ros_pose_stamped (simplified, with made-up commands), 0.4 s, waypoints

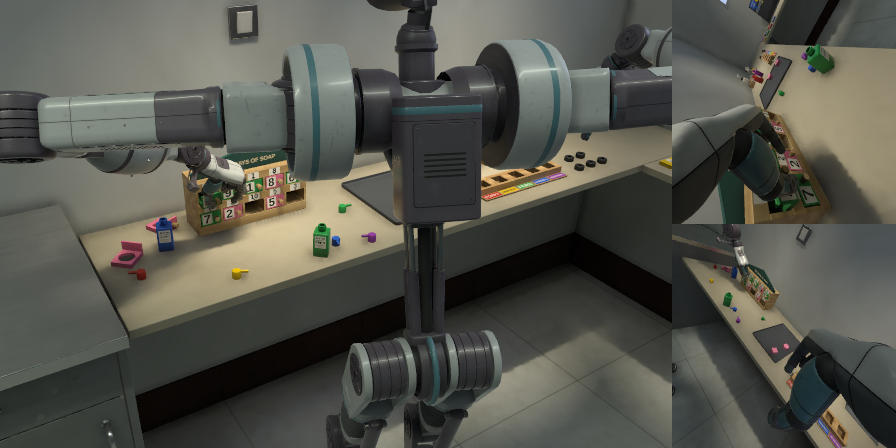R 385 -512 326, -1 0 -100, 67 74 0, 44, tips 21 13 153, 21 102 155, 9 54 93. L 523 361 115, 43 13 -89, -29 96 0, 24, tips 25 -27 153, 22 -89 154, 8 -54 92. Camera -1004 349 897, 85 -16 -49, -18 -98 2
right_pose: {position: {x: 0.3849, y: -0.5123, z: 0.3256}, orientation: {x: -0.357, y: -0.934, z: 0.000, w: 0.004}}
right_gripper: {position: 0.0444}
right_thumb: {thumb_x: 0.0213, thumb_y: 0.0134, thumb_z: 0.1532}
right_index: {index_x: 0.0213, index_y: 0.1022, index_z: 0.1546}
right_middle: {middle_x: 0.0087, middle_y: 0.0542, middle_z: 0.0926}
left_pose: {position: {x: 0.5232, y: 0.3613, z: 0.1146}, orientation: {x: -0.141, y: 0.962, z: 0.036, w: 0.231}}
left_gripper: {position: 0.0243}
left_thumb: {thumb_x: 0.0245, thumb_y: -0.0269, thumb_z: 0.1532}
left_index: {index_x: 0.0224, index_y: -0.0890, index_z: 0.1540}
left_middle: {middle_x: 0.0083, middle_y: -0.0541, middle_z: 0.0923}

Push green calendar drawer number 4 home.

right_pose: {position: {x: 0.3858, y: -0.5122, z: 0.3252}, orientation: {x: -0.357, y: -0.934, z: 0.000, w: 0.004}}
right_gripper: {position: 0.0446}
right_thumb: {thumb_x: 0.0214, thumb_y: 0.0128, thumb_z: 0.1532}
right_index: {index_x: 0.0213, index_y: 0.1020, index_z: 0.1546}
right_middle: {middle_x: 0.0087, middle_y: 0.0542, middle_z: 0.0922}
left_pose: {position: {x: 0.5379, y: 0.3694, z: 0.1148}, orientation: {x: -0.141, y: 0.962, z: 0.036, w: 0.232}}
left_gripper: {position: 0.0276}
left_thumb: {thumb_x: 0.0195, thumb_y: -0.0232, thumb_z: 0.1535}
left_index: {index_x: 0.0218, index_y: -0.0904, index_z: 0.1545}
left_middle: {middle_x: 0.0083, middle_y: -0.0541, middle_z: 0.0925}
